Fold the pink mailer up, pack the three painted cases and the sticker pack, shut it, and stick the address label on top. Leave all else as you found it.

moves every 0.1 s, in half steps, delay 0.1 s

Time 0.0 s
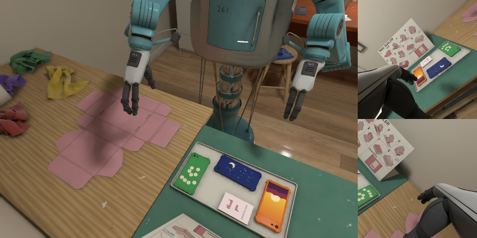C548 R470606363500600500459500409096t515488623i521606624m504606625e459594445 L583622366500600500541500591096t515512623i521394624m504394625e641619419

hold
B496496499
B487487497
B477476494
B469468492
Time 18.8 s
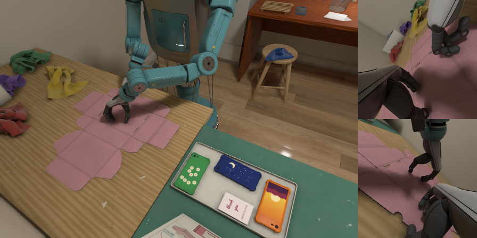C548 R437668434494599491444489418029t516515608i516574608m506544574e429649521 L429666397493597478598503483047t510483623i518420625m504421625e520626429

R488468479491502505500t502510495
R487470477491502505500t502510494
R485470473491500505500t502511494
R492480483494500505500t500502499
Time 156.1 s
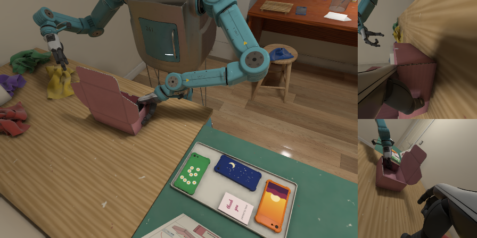C548 R364632453509597476534474410057t516500622i517597624m505547597e375628541 L454663390466572440587501451004t511462623i521443625m504442625e560608398

Rt502492501i504506499m500546518
Rt501496500m500528503
Rt500498500m500513499
hold
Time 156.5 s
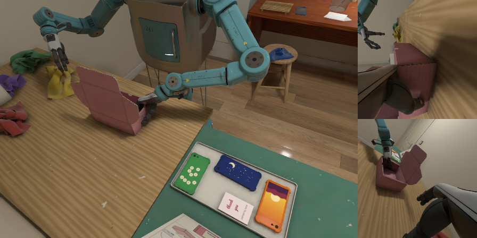C548 R364632453509597476534474410096t516488623i521602625m504602626e375628541 L454663390466572440587501451004t511462623i521443625m505442625e560608398

hold
B500503499
B499510494
R502500500 B497521488
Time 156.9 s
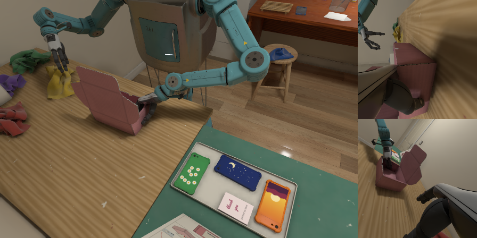C548 R364632453509597476534474410096t515488623i521602626m504606625e375628541 L454663390466572440587500451004t511462623i521443625m505442625e560608398

B496533482
B496543476
B495551471
B495557468
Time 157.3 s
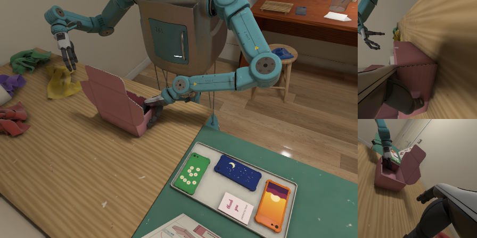C548 R376632455508597475528474408096t515488623i521602626m504606625e389628541 L462663386462572442584500445004t511462623i521443625m505442625e566608389

B494562466
B494564464
B494564464
B495562465
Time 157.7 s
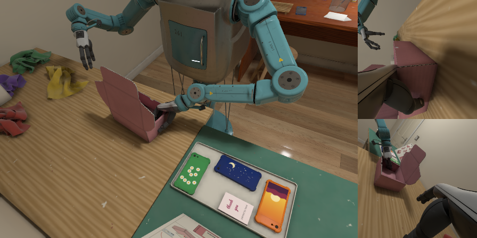C548 R396632456505597474518474405096t515488623i521602626m504606625e418628541 L474663378456572446577501437004t510462623i521443625m505442625e578608370

B495558467
B495552470
B496545475
B496536480
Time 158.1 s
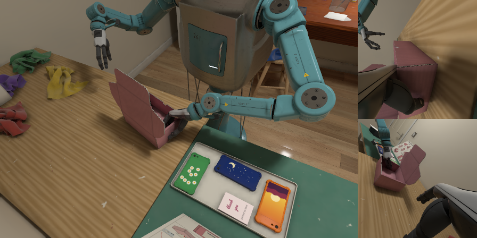C548 R414632455502597474509474404096t515488623i521602626m504606625e445628537 L484663370450572451571501429004t510462623i521443625m505442625e587608351

B497525485
B498514491
hold
hold
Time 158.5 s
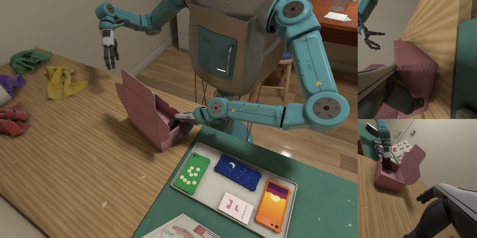C548 R421632454501597474505474404096t515488623i521602626m504606625e458628534 L488663367449572453568501427004t510462623i521443625m505442625e590608342

L498500500500500500500 B500500500
hold
hold
hold
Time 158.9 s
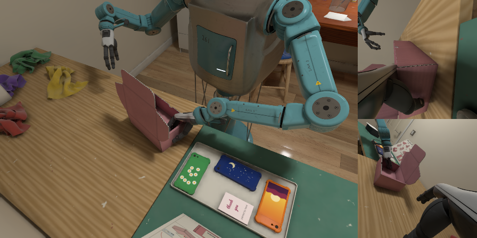C548 R421632454501597474505474404096t515488623i521602626m504606625e458628534 L488663367449572453568501427004t510462623i521443625m505442625e590608342

hold
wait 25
L504502496t501491497i499506498m500503499
L505502493500502498500t500499500i500501500m500501500
L505502493t500501500i500499500m500499500
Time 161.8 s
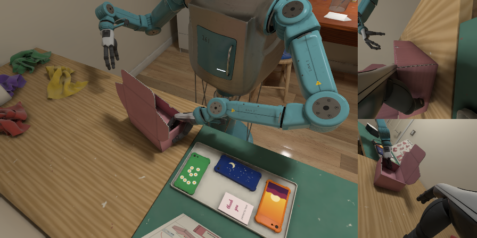C548 R421632454501597474505474404096t515488623i521602626m504606625e458628534 L488663366448572453568501427004t510462623i521443625m505442625e591608342

Lt500501500i500499500m500498500
Lt500502500i500498500m500498500
L502494502502500498500t500499500i500501500m500501500
L512466515511500489500t500504500i500497500m500497500
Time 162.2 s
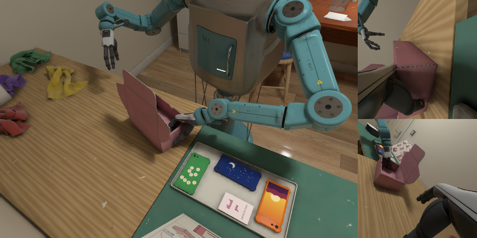C548 R421632454501597474505474404096t515488623i521602626m504606625e458628534 L488664366449572453567500426009t510464623i521441625m505440625e591607341

L521436526520500478500t503510500i500489499m500490500
L519428528525500471500t504518500i500484500m500485500
L513434523527500471500t504516500i500485500m500486500
L507444511525494475500
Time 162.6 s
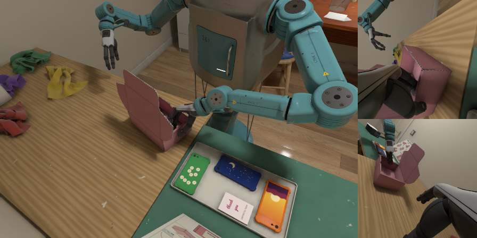C548 R421632454501597474505474404096t515488623i521602626m504606625e458628534 L492653370459583463568500426027t512473624i521432625m505432625e589596338

L510456499522486481500t501504500
L519472486517476490500t501501501
L529486473514468496500
L535492468510464501500
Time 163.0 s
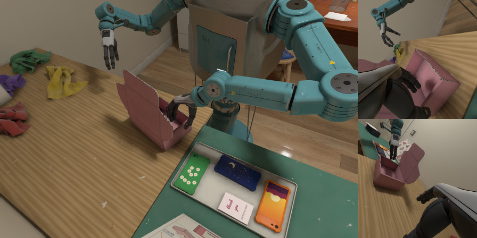C548 R421632454501597474505474404096t515488623i521602626m504606625e458628534 L495644371474593474575502434045t515484624i521423625m504423625e589588336

L535492468510462501500
L535492468510462501500
L535494468508462501500t500503500i500498500m500497500
L535498468508462501500t500508500i500492500m500491500
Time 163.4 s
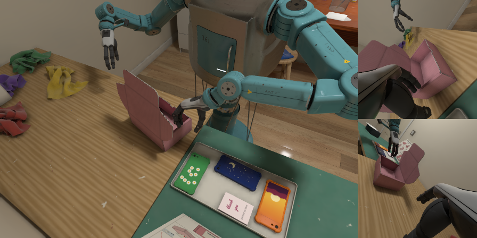C548 R421632454501597474505474404096t515488623i521602626m504606625e458628534 L503643364481595475590507457045t515483625i521423625m504423625e600588338

L535502468508462501500t500514500i500487500m500486500
L535506468508462501500t500516500i500485500m500485500
L537508470510462501500i500489500
L537510470510462501500
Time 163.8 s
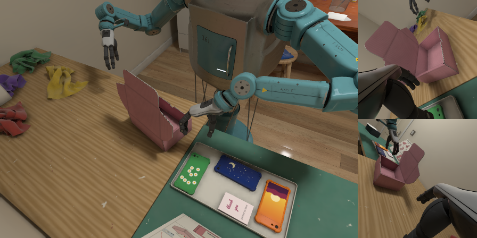C548 R421632454501597474505474404096t515488623i521602626m504606625e458628534 L511643357487596477598509485070t515496625i521410625m504410625e609588340

L537512468508462501500
L535512468508462501500
L535510468508462501500
L537510470508462501500
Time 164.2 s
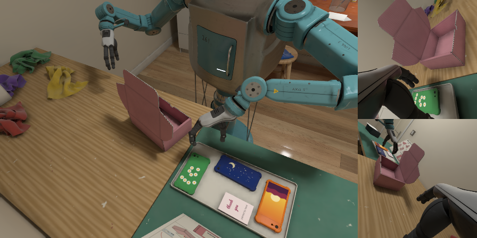C548 R421632454501597474505474404096t515488623i521602626m504606625e458628534 L519645350492598481598510514082t515502625i521405625m504405625e616588343

L537512470510462501500
L537512468510462501500
L537510468508462501500
L537510470508462501500
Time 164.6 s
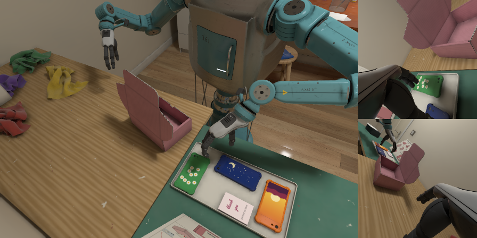C548 R421632454501597474505474404096t515488623i521602626m504606625e458628534 L527648343496599487590509542082t515502625i521405625m504405625e621587345

L537510470510462501500
L537512468510462499500
L537512468508462499500
L537512468508462501500
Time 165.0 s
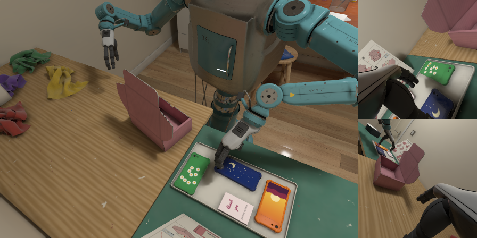C548 R421632454501597474505474404096t515488623i521602626m504606625e458628534 L535650337499600493575506566082t515502625i521405625m504405625e625585347

L535510470508466501500
L522506481506478499500
L507502493502492500500
hold
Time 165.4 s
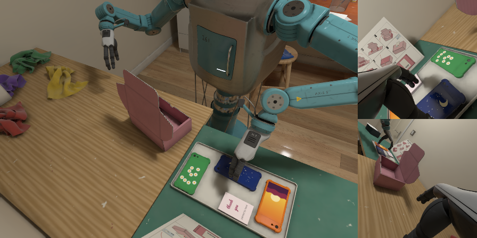C548 R421632454501597474505474404096t515488623i521602626m504606625e458628534 L542652331499600499557501582082t515502625i521405625m504405625e627584349

hold
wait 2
L500498502
L500498504
hold
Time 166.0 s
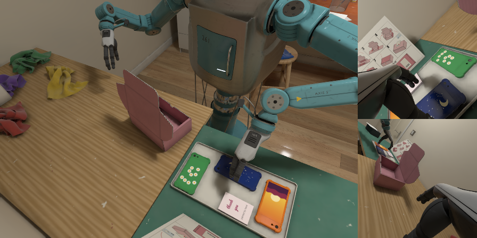C548 R421632454501597474505474404096t515488623i521602626m504606625e458628534 L542652331499600499557502582082t515502625i521405625m504405625e627584349

hold
L502500500
hold
hold
hold
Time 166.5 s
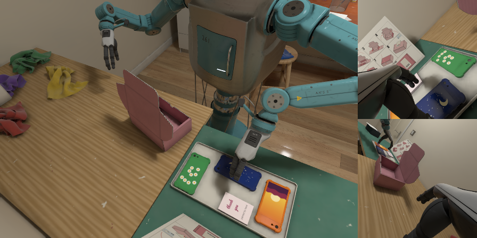C548 R421632454501597474505474404096t515488623i521602626m504606625e458628534 L542652332499600499557502582082t515502625i521405625m504405625e628584349

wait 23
L489526487492498505500
L481552478487498508500
L486556483e479522488
L493540493e483512492
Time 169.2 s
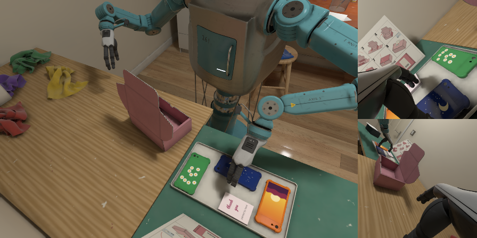C548 R421632454501597474505474404096t515488623i521602626m504606625e458628534 L540659329496600493556508583082t515502625i521405625m504405625e625587347

L493520493
L493506489
L490502485
L491500487t501500500i500498500m500497500
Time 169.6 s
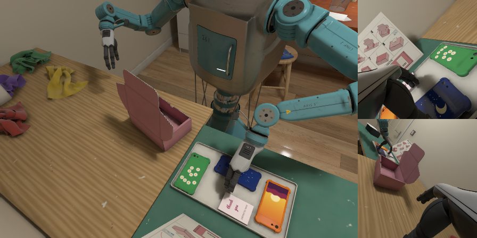C548 R421632454501597474505474404096t515488623i521602626m504606625e458627534 L538662326496600493556508583084t515504624i521405625m504405625e622589346

L505494508506500497500
L517492526511500495500
L515510523508500495500
L507530507
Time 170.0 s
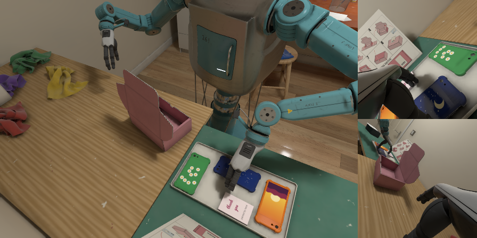C548 R421632454501597474505474404096t515488623i521602626m504606625e458628534 L540662329498600498556503583086t515504624i521403625m504402625e623588346

L502526500
hold
hold
Lt500497500i500503500m500503500
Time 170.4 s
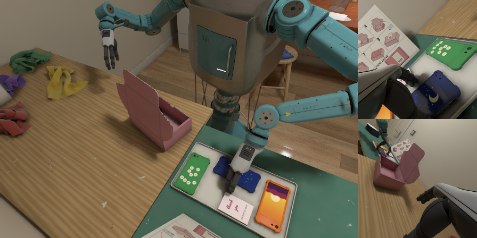C548 R421632454501597474505474404096t515488623i521602626m504606625e458628534 L540666329499600498556502583086t515504624i521403625m504402625e622589346

Lt500491500i500509500m500509500
Lt500488500i500512500m500512500
Lt500487500i500512500m500512500
Lt500497500i500502500m500501500
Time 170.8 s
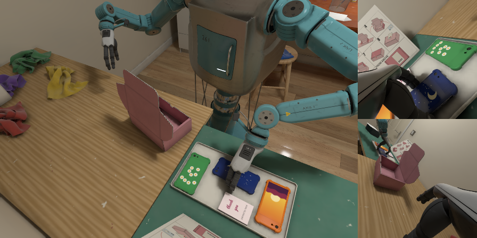C548 R421632454501597474505474404096t515488623i521602626m504606625e458628534 L540666329499600498556502583069t516496624i521412625m504412625e622589346

Lt500492500i500503500m500501500
Lt500485500i500507500m500502500
Lt500483500i500509500m500504500
Lt500482500i500512500m500507500
Lt501483499m500507499
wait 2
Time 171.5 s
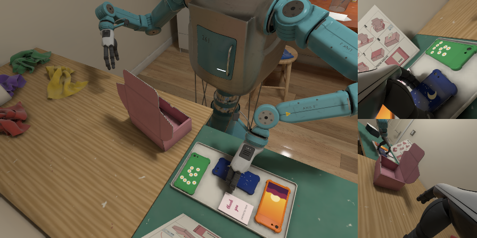C548 R421632454501597474505474404096t515488623i521602626m504606625e458628534 L540666329499600498556502583066t515494624i521414625m504413625e622589346

L500500500
L500488500
L500472500
L500450500
L500438500
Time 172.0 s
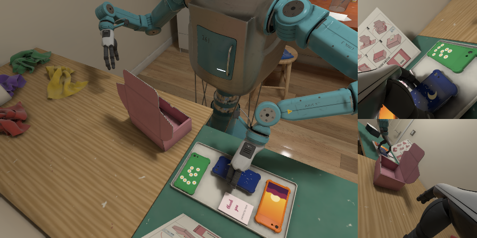C548 R421632454501597474505474404096t515488623i521602626m504606625e458628534 L540661329499600498556502583066t515494624i521414626m504413625e623588346

L500456500
hold
hold
hold
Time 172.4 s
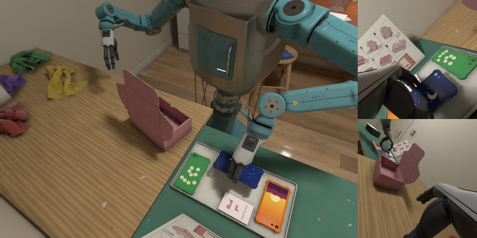C548 R421632454501597474505474404096t515488623i521602626m504606625e458628534 L540654329499600498556502583066t515494624i521414626m504413625e625585347

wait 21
Lt502482499i499511499
hold
hold
hold
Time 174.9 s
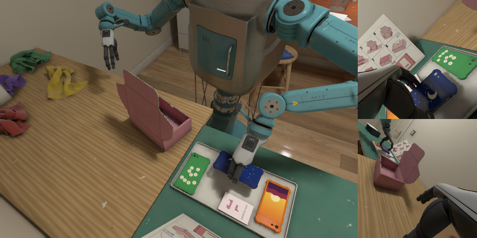C548 R421632454501597474505474404096t515488623i521602626m504606625e458628534 L540654329499600498556502583066t516494624i521414625m504413625e625585347

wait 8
Lt500482499
hold
hold
hold
hold
hold
L475476529500502500500
L450456556500506500500
L437454571500508500500e440512470
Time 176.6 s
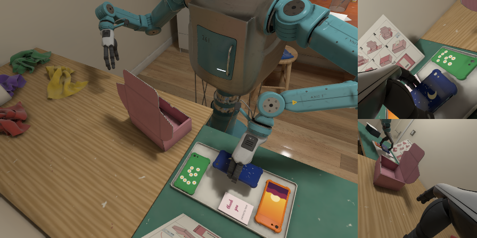C548 R421632454501597474505474404096t515488623i521602626m504606625e458628534 L538652331499600498556502583066t516494624i521414625m504413625e624586347

L436466574500506500500
L434474574500506500500
L432478576502508498500
L432480578502508498500
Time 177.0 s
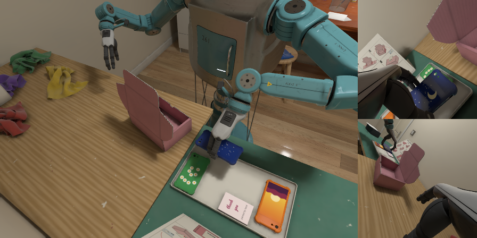C548 R421632454501597474505474403096t515488623i521602626m504606625e458628534 L525644347499600498560502580066t516494624i521414625m504413625e609590340

L430484576500508500500t499483499i500511500
L425488569500508500500e381518497
L418492563500506500500e380512505
L414496562500506500500e385512515
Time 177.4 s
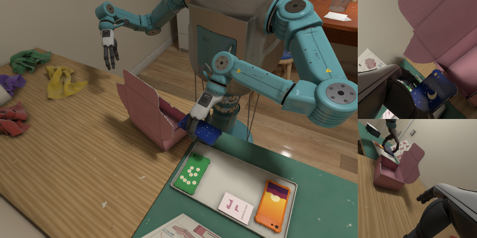C548 R421632454501597474505474403096t515488623i521602626m504606625e458628534 L509641363499600499565502576066t515494624i521414625m504413625e584595337

L414498562500508502500e392512524
L416502560500508502500e399510531
L416506558500508500500e406510539
L414508558500508500500e410508544
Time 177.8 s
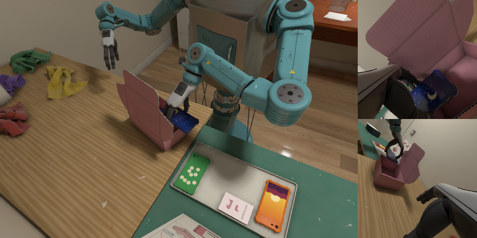C548 R421632454501597474505474403096t515488623i521602626m504606625e458628534 L491641376499600499569502573066t515494624i521414625m504413625e560598343

L420514555500508502500e422508545
L444542538
L470572519
L489588507t502483500
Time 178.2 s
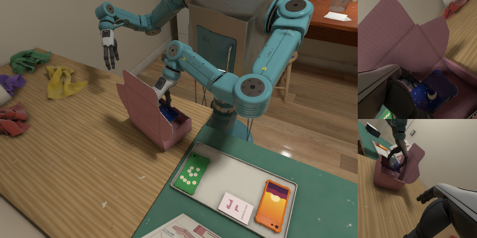C548 R421632454501597474505474403096t515488623i521602626m504606625e458628534 L475645388499600498572502569066t515494624i521414625m504413625e544600352

L496588502
L500570500e507528509
L500546500t501487500i499508500m500504500
L500522498t500496500i500503500m500501500
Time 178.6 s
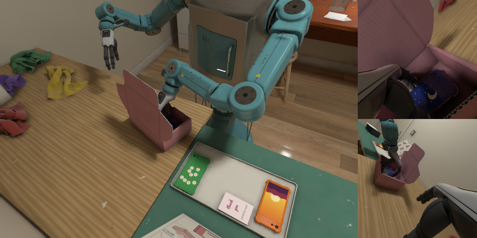C548 R421632454501597474505474404096t515488623i521602626m504606625e458628534 L473663389499600499572502569066t516494625i521414625m504413625e545609355

Lt499501500i500499500m500499500
Lt500501500i500499500m500499500
Lt500502500i500498500m500498500
Lt500502500i500498500m500497500
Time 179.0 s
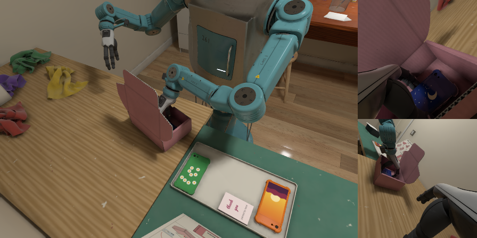C548 R421632454501597474505474404096t515488623i521602626m504606625e458628534 L473665389499600499572502569069t515496625i521412625m504412625e545610356

Lt500505500i500494500m500494500
Li500494500m500494500
Lm500496500
Li500498500
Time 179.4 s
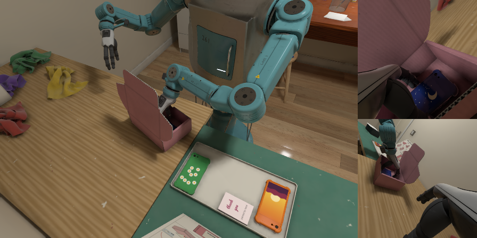C548 R421632454501597474505474404096t515488623i521602626m504606625e458628534 L473665389498600499572502569079t515501625i521407625m504406625e545610356

hold
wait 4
L500484502
L502462502
L506440499
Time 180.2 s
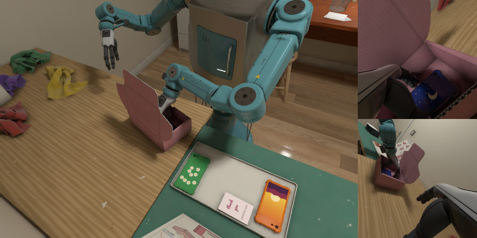C548 R421632454501597474505474404096t515488623i521602626m504606625e458628534 L473664389499600499572502569082t515502625i521405625m504405625e545609355

L509426495
L511418495e496456482
L517420492500502498500
L545448469500514498500
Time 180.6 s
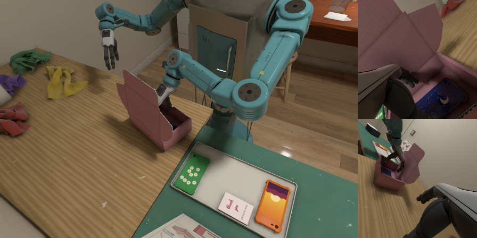C548 R421632454501597474505474404096t515488623i521602626m504606625e458628534 L475649388498600499572502569082t515502625i521405625m504405625e545603352

L574480445500528500500
L591494434500534500500e636476439
L593496433500534498500e649470449
L589500434500534498500e655470467
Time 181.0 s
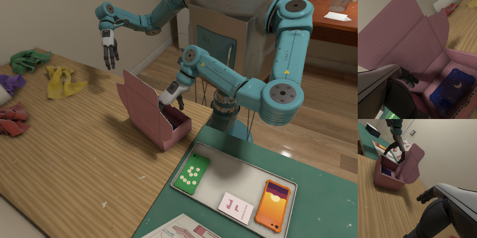C548 R421632454501597474505474404096t515488623i521602626m504606625e458628534 L489642378498600499583502556082t515502625i521405625m504405625e563597341

L587504430502534500500e659468486
L582508422502534500500
L580512419500534498500
L580514419500536498500
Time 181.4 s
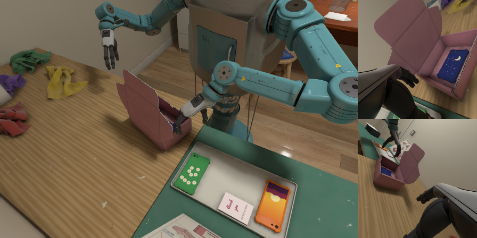C548 R421632454501597474505474404096t515488623i521602626m504606625e458628534 L508643363498600499594502533082t515502625i521405625m504405625e597590337

L580512419502536500500
L580512419500534500500
L578512419500534500500
L578512419500534500500
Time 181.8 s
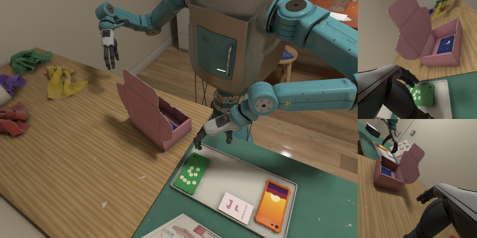C548 R421632454501597474505474404096t515488623i521602626m504606625e458628534 L525645345499600500600501508082t515502625i521405625m504405625e620584344

L578512419500536500500
L580514421500536498500
L578514421500536500500
L578512421500536500500
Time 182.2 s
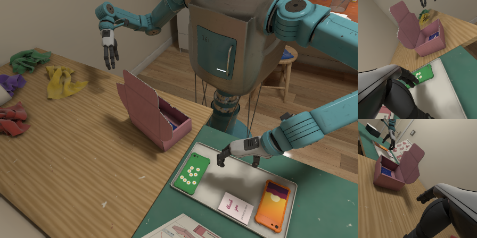C548 R421632454501597474505474404096t515488623i521602626m504606625e458628534 L542648328499600501598501482082t515502625i521405625m504405625e628582349

L578512421500536500500
L578512421498536500500
L572512428498534498500
L545508455500520498500e470506483
